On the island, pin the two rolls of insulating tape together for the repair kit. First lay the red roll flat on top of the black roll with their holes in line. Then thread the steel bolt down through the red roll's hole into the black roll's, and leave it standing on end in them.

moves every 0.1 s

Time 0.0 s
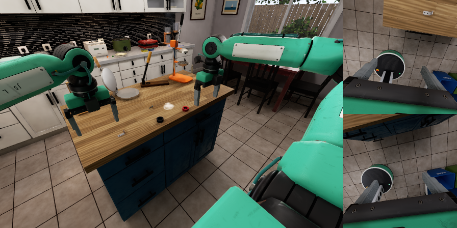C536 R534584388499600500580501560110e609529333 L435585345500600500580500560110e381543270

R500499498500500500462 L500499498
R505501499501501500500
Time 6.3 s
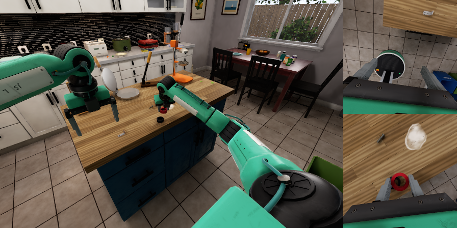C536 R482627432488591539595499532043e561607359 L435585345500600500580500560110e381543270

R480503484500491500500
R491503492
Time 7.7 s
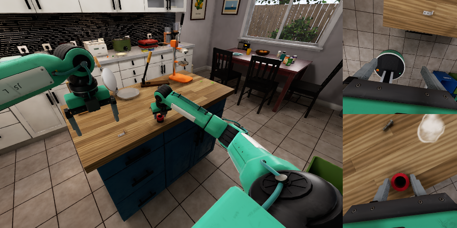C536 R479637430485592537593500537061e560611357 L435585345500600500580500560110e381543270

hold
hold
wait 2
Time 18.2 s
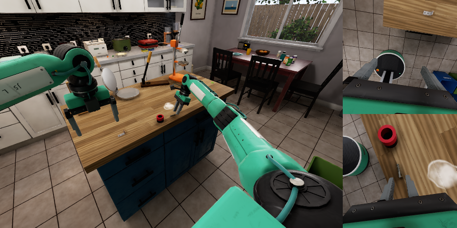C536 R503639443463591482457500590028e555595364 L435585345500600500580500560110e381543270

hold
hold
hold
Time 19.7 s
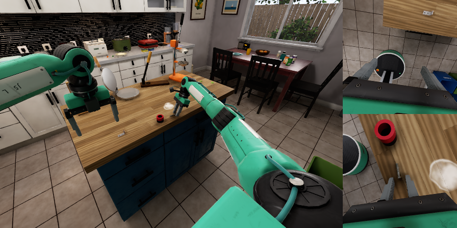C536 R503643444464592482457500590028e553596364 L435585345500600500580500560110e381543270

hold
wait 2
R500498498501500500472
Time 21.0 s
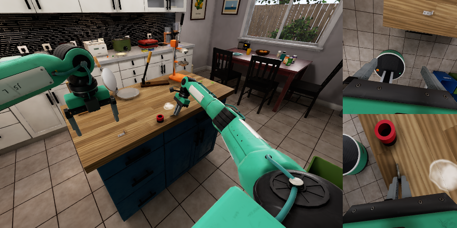C536 R503642444464592483457500590008e554596364 L435585345500600500580500560110e381543270

hold
hold
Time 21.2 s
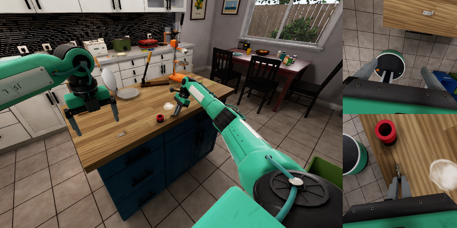C536 R503642443464592483457500590008e554596364 L435585345500600500580500560110e381543270

R500499498
hold
R500496498
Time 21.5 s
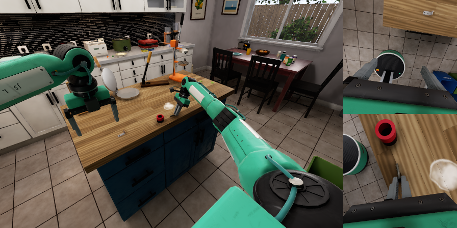C536 R503642443464592483456500590008e554596364 L435585345500600500580500560110e381543270

R499493498
R499486497502499497500
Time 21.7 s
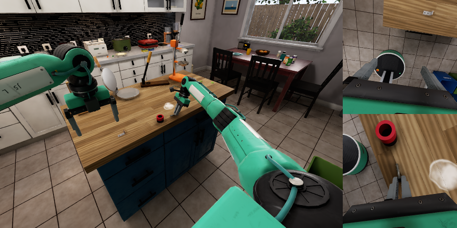C536 R503641443464592483457500590008e554596364 L435585345500600500580500560110e381543270

R499480496504496492500
R498476494508492486500
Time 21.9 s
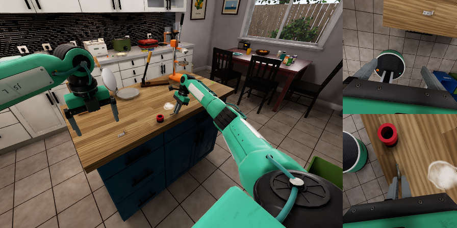C536 R503638443469594485454500589008e555594364 L435585345500600500580500560110e381543270

R495475492511489481500
R493478491514487479500
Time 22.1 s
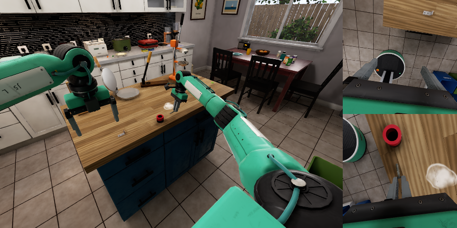C536 R502633442483598490448499585008e555592365 L435585345500600500580500560110e381543270

R491479491516487478500
R489482490517487478500
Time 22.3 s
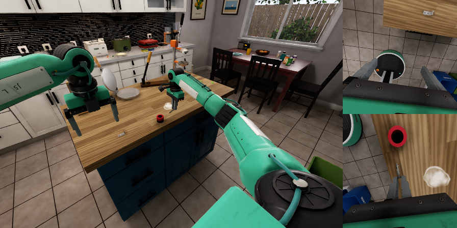C536 R500629440500600501439499580008e555591365 L435585345500600500580500560110e381543270

R487483489518487479500
R485485488519486481500
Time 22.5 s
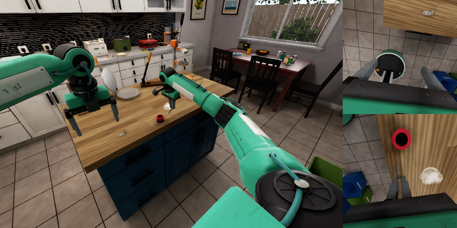C536 R498626439512599511434499575008e555590365 L435585345500600500580500560110e381543270

R484486488520486482500
R483488488522487483500
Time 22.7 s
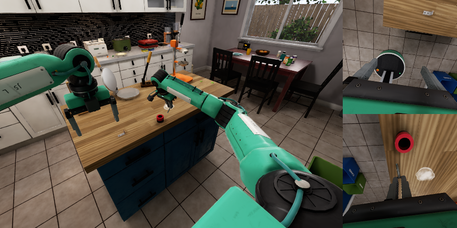C536 R494623436526592531425499566008e555590366 L435585345500600500580500560110e381543270

R481490487523487484500
R480492487523486485500
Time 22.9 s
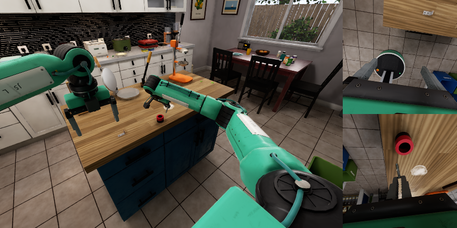C536 R490621434532581549419498558008e555590366 L435585345500600500580500560110e381543270

R479493487523486486500
R480496488524487488500
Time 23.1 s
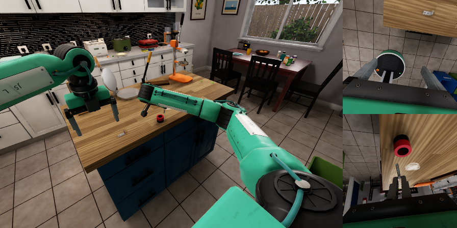C536 R486619432535568565413498549008e555591365 L435585345500600500580500560110e381543270

R481500488524487489500e496503500
R485503491520489492500
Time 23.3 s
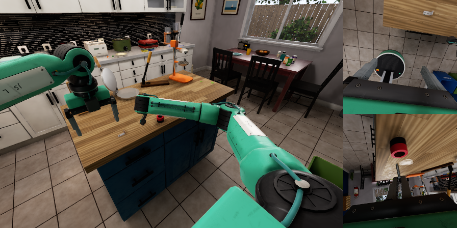C536 R482620429533552579408498540008e555591365 L435585345500600500580500560110e381543270

R491503494513493495500
R496503497507496497500
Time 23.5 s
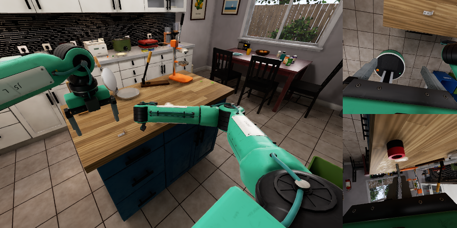C536 R480620428530542585406498535008e555592365 L435584345500600500580500560110e381542270

R498501498503498499500
hold
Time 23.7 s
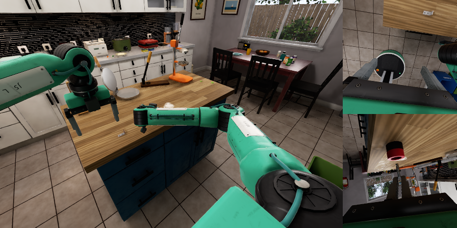C536 R479621428529539587406498533008e555592365 L435584345500600500580500560110e381542270

hold
hold
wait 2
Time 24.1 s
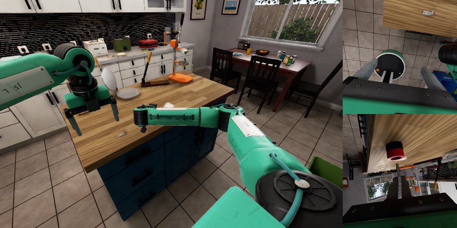C536 R479621428529540587406498533008e555592365 L435584345500600500580500560110e381542270

R501498500
hold
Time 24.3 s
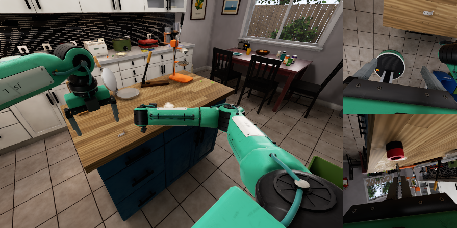C536 R479621429529540587406498533008e555592365 L435584345500600500580500560110e381542270

hold
hold
R499502498500500499500
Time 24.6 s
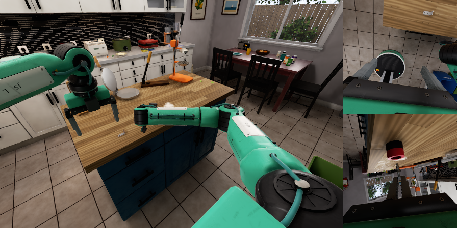C536 R479621429529540587406498533008e555592365 L435584345500600500580500560110e381542270

R499507499
R499512499500500499500
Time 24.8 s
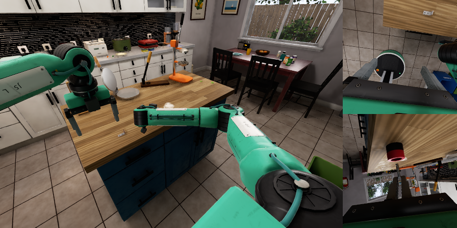C536 R479622429530540587406498533008e555593365 L435584345500600500580500560110e381542270

R500514499
R500515498
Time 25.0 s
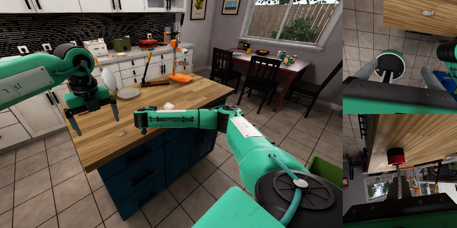C536 R479626429530540587406499533008e555594365 L435584345500600500580500560110e381542270

R500515498
R500511498
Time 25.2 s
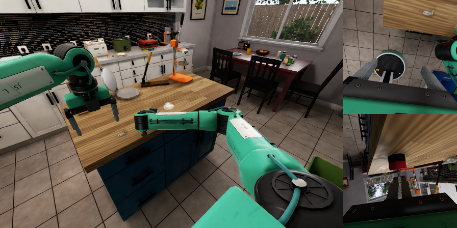C536 R479629429530540587406499533008e554596364 L435584345500600500580500560110e381542270

R499507499
R499503499
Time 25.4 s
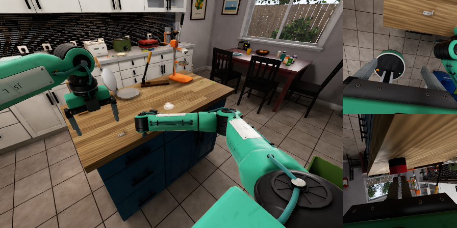C536 R479631429530540587406499533008e554596364 L435584345500600500580500560110e381542270

R500501498
hold
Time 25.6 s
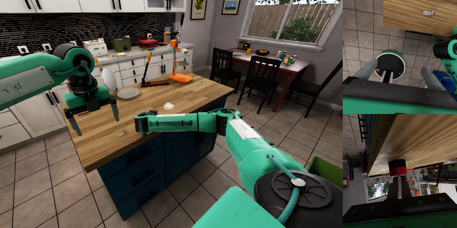C536 R479632429530540587406499533008e554597364 L435584345500600500580500560110e381542270

hold
hold
R500500499
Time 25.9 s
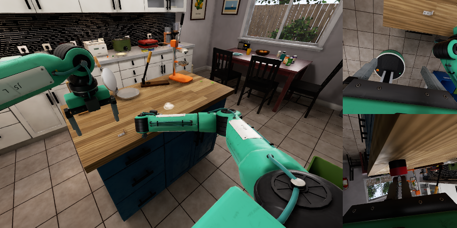C536 R479632429530540587406499533008e554597364 L435584345500600500580500560110e381542270

hold
hold
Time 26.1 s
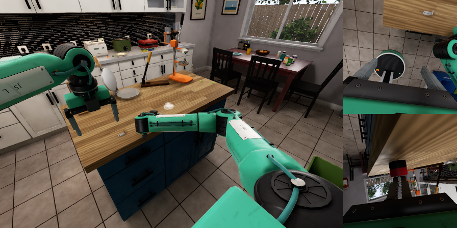C536 R479632429530540587406499533008e554597364 L435584345500600500580500560110e381542270

R500499498500500500510
R500499498500500500506
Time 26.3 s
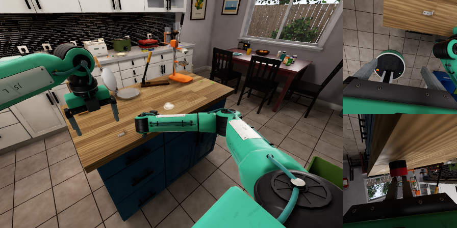C536 R479632429530540587406499533012e554597364 L435584345500600500580500560110e381542270

hold
hold
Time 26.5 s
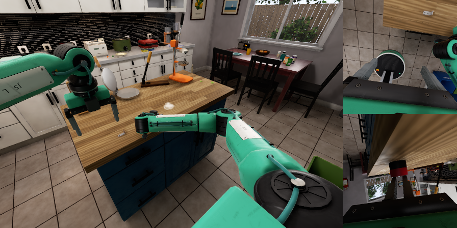C536 R479632429530540587406499533014e554597364 L435584345500600500580500560110e381542270

R500497499
R500492499
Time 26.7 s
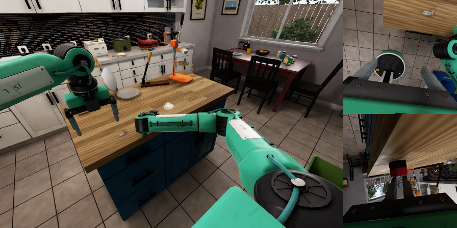C536 R479632429530540587406499533014e554597364 L435584345500600500580500560110e381542270

R499484497
R497474491
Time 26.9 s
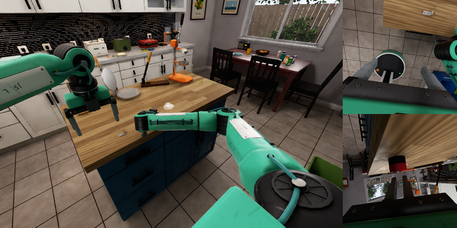C536 R479628428530540587406499533014e554596364 L435584345500600500580500560110e381542270

R495466484500500499540
R493462479500500500540
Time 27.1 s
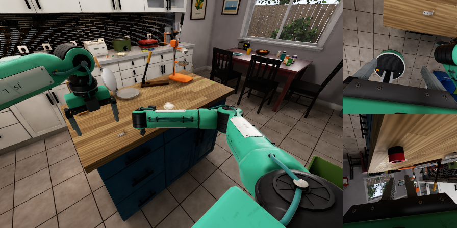C536 R478621425530540587406499533035e554594365 L435584345500600500580500560110e381542270

R492463477500500500540
R494470481500501500540
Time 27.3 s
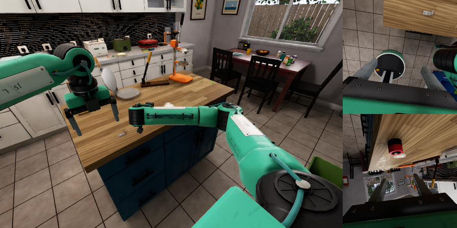C536 R476614420530540587406499533075e553591366 L435584345500600500580500560110e381542271

R496479487500501500540
R498489493500500500525
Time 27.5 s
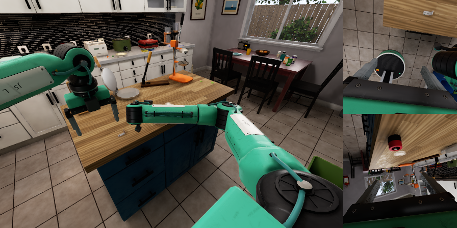C536 R476611419530540587406499533105e553590366 L435584345500600500580500560110e381542271

hold
hold
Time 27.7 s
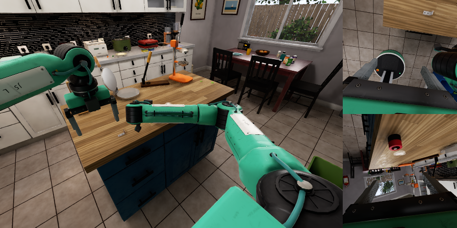C536 R476610418530540587406499533110e552590366 L435584345500600500580500560110e381542271

hold
hold
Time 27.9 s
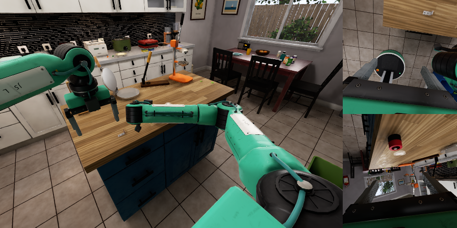C536 R476610418530540587406499533110e552590366 L435584345500600500580500560110e381542270

hold
hold
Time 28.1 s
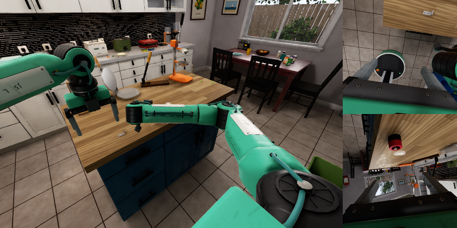C536 R476610418530540587406499533110e552590366 L435584345500600500580500560110e381542271

hold
hold
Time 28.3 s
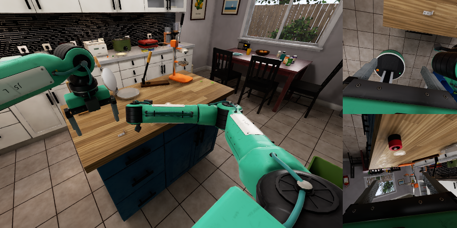C536 R476610418530540587406499533110e552590366 L435584345500600500580500560110e381542271

done
